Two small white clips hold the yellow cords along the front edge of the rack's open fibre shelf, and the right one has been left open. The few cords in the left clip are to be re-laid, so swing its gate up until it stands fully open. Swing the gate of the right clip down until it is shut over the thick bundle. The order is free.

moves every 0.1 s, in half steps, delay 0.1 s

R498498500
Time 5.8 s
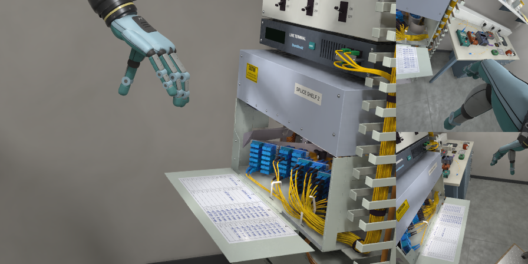C517 R482554480500600500592500462096t515488623i521606624m504606625r487607622l472604602e376462455

Rm500498500
Ri498500500m500481499r500489501l500498501
Ri496500500m500456485r500458494l502476507
Ri495500500m502445462r502437467l506446496
Rm502460457r503450448l507440468
Ri498500500m502483470l505463455
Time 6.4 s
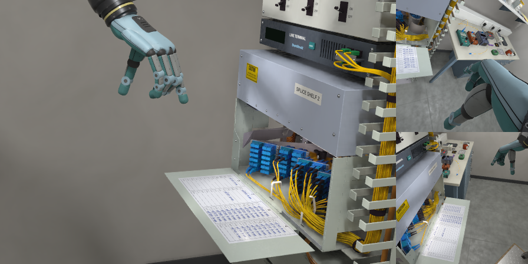C517 R482554480500600500592500462076t515488623i517605624m505552599r489549602l476561605e376462455

Rl501489465
Rm500499494l500500486
Ri499500500m500500495r500501495l500501494
R503502506500496500500t500503501i500496501
R510506513498490498500t500507501i500493501
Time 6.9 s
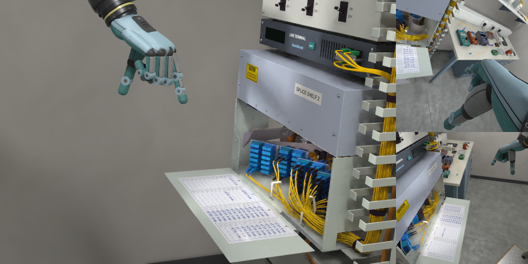C517 R482554481500600500593500462071t515488623i515604624m506543575r490540567l478539560e376462455

R521514523496480499500t500510501i500491501
R533522534492470497500t500511500i500490500
R540528543490462497500t500509499i500490496
R545532550489456495500t500509494i500490491
R548534554489454493500t500510488i500491487
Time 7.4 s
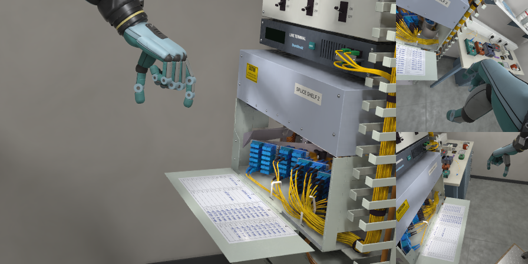C517 R488558486501600495598498480048t515503624i515588623m506543574r490540566l479539560e380462458

R548536556489454493500t501511484i501491487
R548536554489454493500t501509488i501491492
R548538554489454491500t500509493i501491496
R548538554489454491500t500510498i501490499
R546538554489454491500t501510499i501495499
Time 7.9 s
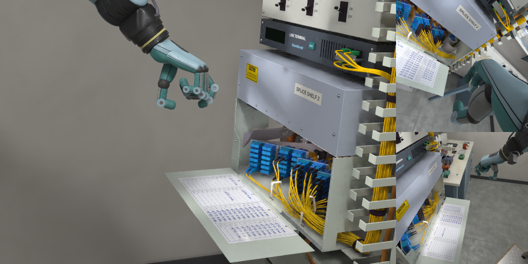C517 R499566497509599488599493513025t516519607i517573608m506543574r490540566l479539560e391465466

R546538554489454491500t501507500i501495500
R546538554490452489500t500497499i500498499r500500499l500500499
R546540552490452489500t499494500i500499500l501500500
R546540552490454489500t500498500i500499500
R546540552490454489500t500503501
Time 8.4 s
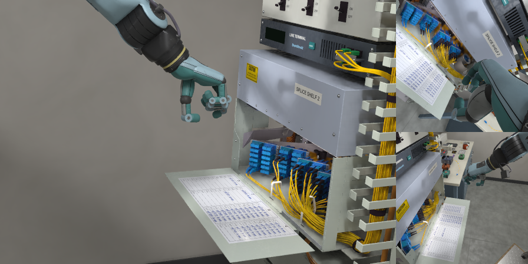C517 R510574509520597485588489547019t516522606i517567607m506543574r490540566l479539559e403469473

R544540553490454489500t501504500
R544540553490454487500
R543542551490454487500t500502499i500497499m500500499l500500499
R542542553490454487500t500501500i500499500m500501500l499500500
R543542551490454485500m500500501
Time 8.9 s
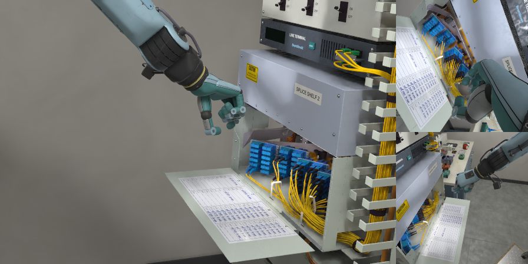C517 R521584521534593487564488576013t517527606i518565607m506543573r490540566l479539559e418478482

R541544551490454485500t500503499i500497499m500500499r500500499l500500499
R541544551490456483500t500501500i500501500m500500501r500500501l501500500
R541544551492456483500r500500501
R539544551491456481500m500500501
R539546549491456481500
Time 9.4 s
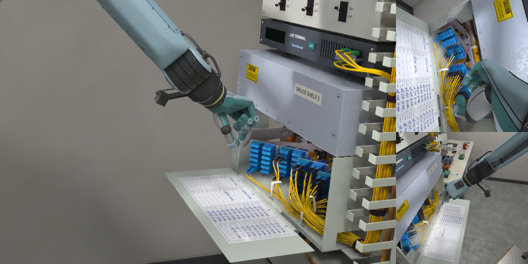C517 R530594532547588493534489593012t517528606i518566607m506543575r490540566l479539559e429488489

R539546549491456479500
R539548549491458479500
R537548549493458477500
R535548548493458477500
R535548546494458475500
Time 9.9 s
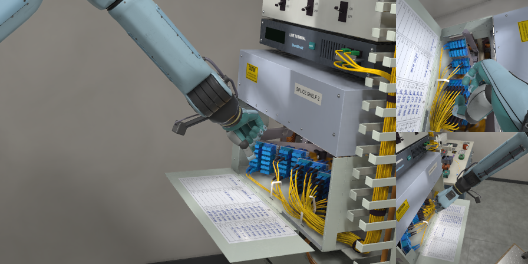C517 R539604543561579505503492600012t517528606i518566607m506543574r490540566l479539559e440501494

R532546544494460475500
R528546543496462474500e540568525
R523540537497466476500
R520534532497472480500
R515524524498478484500
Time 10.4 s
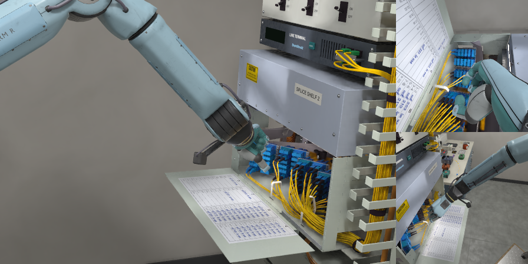C517 R546613552570568520475498597012t517528606i518566607m506543574r490540566l479539559e448514499

R510518517498484488500
R503510510499490492500
R501504506
hold
hold
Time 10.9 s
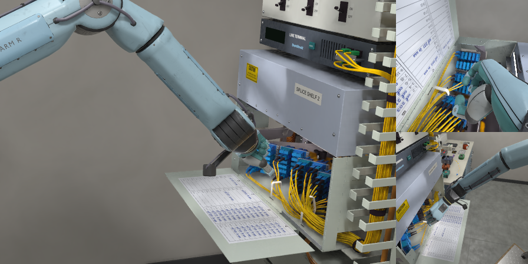C517 R548616555572565524468500595012t517528606i518566607m506543574r490540566l479539559e451518500

hold
hold
hold
R498496498
R496494499
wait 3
R500500500
R508512503502500498500
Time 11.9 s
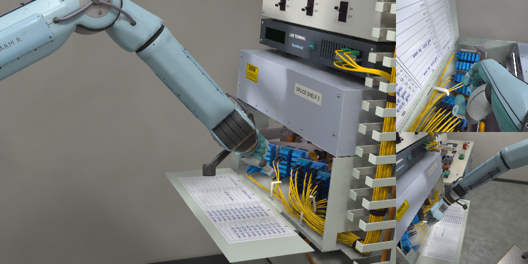C517 R547615555572565524468500595012t517528606i518566607m506543574r490540566l479539559e451518500

R517528508
R526542511501500496500
R532546514501500496500t500501500i500499500
R532546514501500496500t500505500i500495500
R528538510
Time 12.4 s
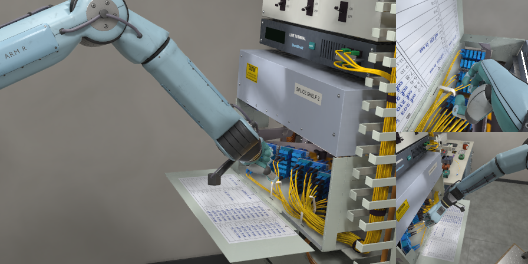C517 R552623557574563525468500595012t517528606i518566607m506543574r490540566l479539559e455528501

R519526507i500495500
R513516504502500498500i500495500
R506508503t500501500i500495500
Rt501502500i501495500
Rt501503500i501495500
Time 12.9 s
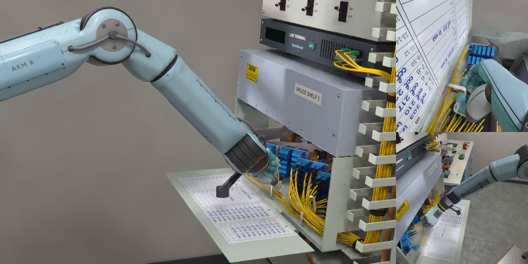C517 R556628559574562525468500595003t517533606i518559608m506543574r490540566l479539559e457533501

Rt500503500i500495500
Rt500503500i501495500
Rt500503500
Rt500503500i500498500
Rt500504500
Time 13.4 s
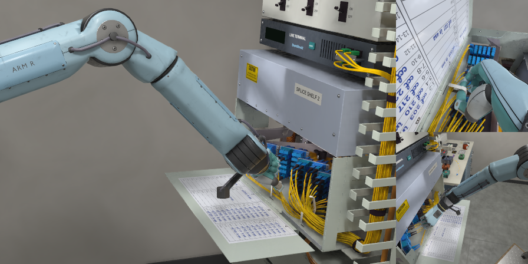C517 R556628559574562525468500595000t518538607i520551608m506543574r490540566l479539559e458533501

Rt500504500
R496492501t500500499i500499499
R496488501t500502498i501497498m500500498r500500498l500500499
R496484501m500500497r500500497l500500498
R496484499t500505497i501495497m500500497l500500497
R496480499t500506497i501495497m500500497r500500497
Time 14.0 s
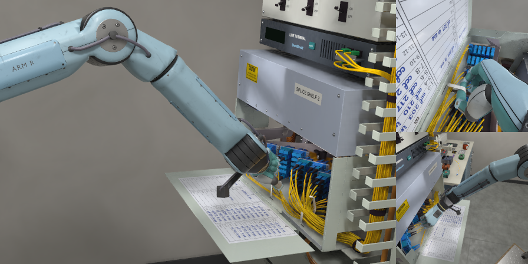C517 R556627559574562525468500595000t518538607i520551608m506543572r490540564l479539558e457533501

R496476501t500506496i501494496m500500497r500500497l501501497
R498472500t500507496m500500497r500500497
R500472502t500507496i501494496m500500497r500500497l501501498
R504488499i500495497m500500497r500500497l500500498
R506492501m500500497l500500498
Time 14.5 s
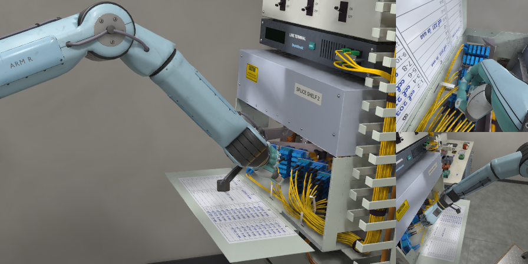C517 R556623559575562526468499595000t518540606i522549607m506543567r491540560l479540554e456530501

R504494501m500500497r500501498l500500498
R502496500m500501498l500501498
R502496500m500501498r499501499
Rr499501499l500501499
Rt499502499i500499499m500501499l500501499
Rt499501499i500500499m500500501r500501500l500500501
Rm500500503r500501502l500499502
Rt500502499i501498499m500499504r500500503l501499503
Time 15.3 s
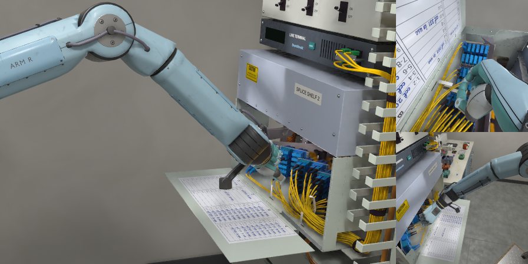C517 R557622559574562525468500595000t518540606i519551607m506545564r490542557l478541551e457531501

R494498497t500501499i501498499m500500502r500500501l501500501
R485500494t499501500i500499500m500500501r500500501l501500501
R474502485500500498500m500500501l500500501
R468500476r500500501
R474494457
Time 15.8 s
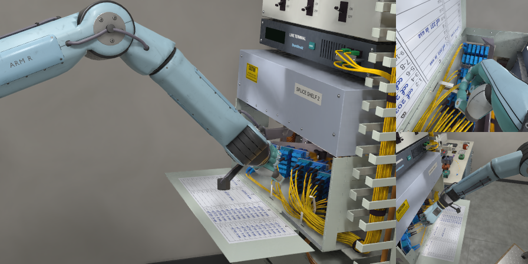C517 R555623558575561525468500595000t517539606i519551607m506544567r490542559l479541554e456528500

R483488438500500498500m500500501
R500484413
R514480397500500498500
R530478383
R538476380502500498500
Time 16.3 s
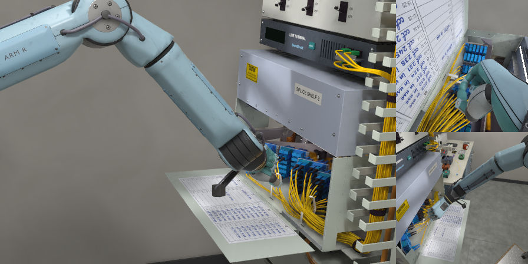C517 R554621543576560525468500595000t517539606i519551608m506544568r490542560l478541554e457523492

R542476381501500496500i500498499
R542476391503498494500
R539480416503498494500
R534486441
R522490467501500496500
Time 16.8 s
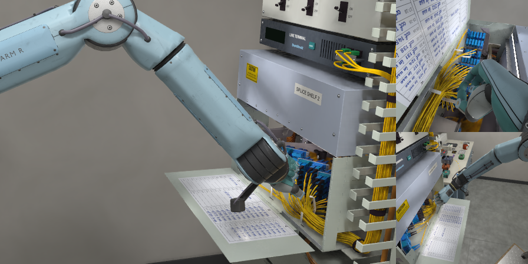C517 R563616521577557527467500594000t517539606i519551607m506544568r490542560l478541554e462523481

hold
hold
hold
hold
R513496504500498498500
R527494508501498496500t500502499
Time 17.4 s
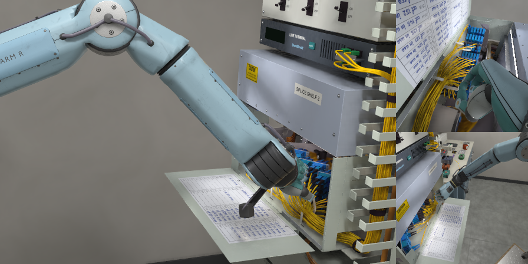C517 R566616518578556527467500595000t517539606i519551607m506544568r490542560l478541554e462524480

R536496509501498496500i500497499
R534498510
R525502509
R519506507t501503499
R511510505
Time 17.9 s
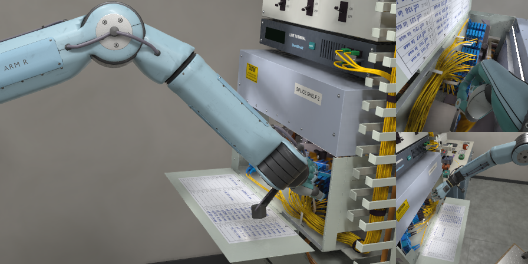C517 R572616520579555528466500594000t517539606i519551608m506544568r490542560l478541554e465531480

R502512502t501502499i501498499
R494510499
R485510496t500504498i501495497
R479512497t501507497i501493496m500500498r500500499l500500499
R476514501m500500497r500501498l500501498
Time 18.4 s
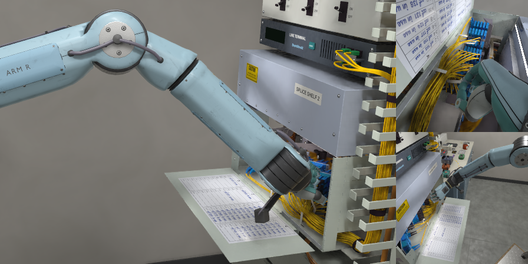C517 R572619520579555528466500594000t517539606i520550607m506544568r490542560l478541554e466532480

R476516505m500500497r500501497
R479520507m500500497l500501498
R485520506t501504498i501497498m500500497r500501498l500501498
R491520505t500501499i500500499m500501499r500500499l501500500
R495518505m500500502r500499501l501499501
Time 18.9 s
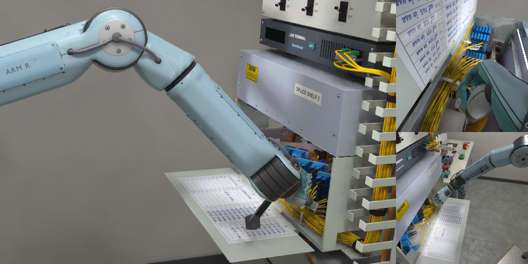C517 R569622521579554528466500594000t518540606i520550607m507544563r490543557l478542551e465532480

R498514502m500500504r500499503l501498502
R498510500l500499502
Rm500500502l500499502
Rr500499501
Rm500500501
hold
